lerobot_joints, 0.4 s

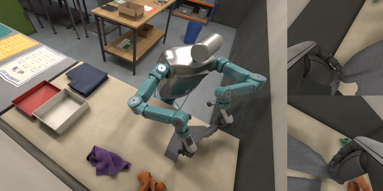R joints 91 51 -53 98 67 -82 25, 629 -270 936, 1 1 -100, 97 26 2, 0, tips 15 41 123, 20 56 125, 5 56 124. L joints 119 13 -89 102 66 -100 101, 551 17 936, 2 0 -100, -96 -26 -2, 0, tips 16 -44 123, 22 -56 125, 3 -51 123. Torso joints 154. Base. Camera 752 -605 1684, -57 24 -79, 30 95 7
{"right_j1.pos": 90.6, "right_j2.pos": 51.2, "right_j3.pos": -52.5, "right_j4.pos": 98.3, "right_j5.pos": 66.7, "right_j6.pos": -81.6, "right_j7.pos": 24.6, "right_grip.pos": 0, "right_thumb_x.pos": 15.1, "right_thumb_y.pos": 41.0, "right_thumb_z.pos": 123.1, "right_index_x.pos": 20.1, "right_index_y.pos": 56.4, "right_index_z.pos": 125.0, "right_middle_x.pos": 5.1, "right_middle_y.pos": 56.4, "right_middle_z.pos": 124.3, "left_j1.pos": 118.9, "left_j2.pos": 13.2, "left_j3.pos": -88.6, "left_j4.pos": 102.4, "left_j5.pos": 65.8, "left_j6.pos": -100.2, "left_j7.pos": 101.0, "left_grip.pos": 0, "left_thumb_x.pos": 16.1, "left_thumb_y.pos": -44.3, "left_thumb_z.pos": 122.8, "left_index_x.pos": 21.8, "left_index_y.pos": -56.4, "left_index_z.pos": 125.2, "left_middle_x.pos": 3.2, "left_middle_y.pos": -51.0, "left_middle_z.pos": 122.8, "t1.pos": 153.5, "forward.pos": 0.0, "left.pos": 0.0, "turn_left.pos": 0.0}

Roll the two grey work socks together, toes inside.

{"right_j1.pos": 87.1, "right_j2.pos": 61.8, "right_j3.pos": -49.6, "right_j4.pos": 109.6, "right_j5.pos": 70.6, "right_j6.pos": -81.9, "right_j7.pos": 27.9, "right_grip.pos": 0, "right_thumb_x.pos": 20.2, "right_thumb_y.pos": 77.1, "right_thumb_z.pos": 102.1, "right_index_x.pos": 19.5, "right_index_y.pos": 32.2, "right_index_z.pos": 112.8, "right_middle_x.pos": 4.5, "right_middle_y.pos": 45.0, "right_middle_z.pos": 118.4, "left_j1.pos": 122.8, "left_j2.pos": 8.3, "left_j3.pos": -90.4, "left_j4.pos": 106.3, "left_j5.pos": 71.0, "left_j6.pos": -101.1, "left_j7.pos": 108.8, "left_grip.pos": 0, "left_thumb_x.pos": 20.3, "left_thumb_y.pos": -77.9, "left_thumb_z.pos": 102.8, "left_index_x.pos": 19.0, "left_index_y.pos": -30.1, "left_index_z.pos": 111.9, "left_middle_x.pos": 4.4, "left_middle_y.pos": -44.3, "left_middle_z.pos": 119.2, "t1.pos": 153.0, "forward.pos": 0.0, "left.pos": 0.0, "turn_left.pos": 0.0}
